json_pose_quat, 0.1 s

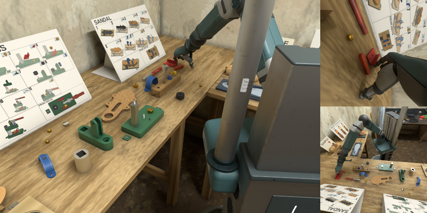R 692 246 16, 42 -28 -86, 56 83 1, 58, tips 15 -3 125, 15 96 125, 6 44 74. Base. Camera -554 339 554, 83 2 -55, 4 -100 3
{"arm": {"position": [0.692, 0.246, 0.016], "rotation": [0.250, 0.283, 0.923, -0.074], "gripper": 0.058, "thumb": [0.015, -0.003, 0.125], "index": [0.015, 0.096, 0.125], "middle": [0.006, 0.044, 0.074]}, "base": [0.000, 0.000, 0.000]}

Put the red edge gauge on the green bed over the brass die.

{"arm": {"position": [0.673, 0.251, 0.016], "rotation": [0.249, 0.275, 0.926, -0.072], "index": [0.015, 0.097, 0.126]}}
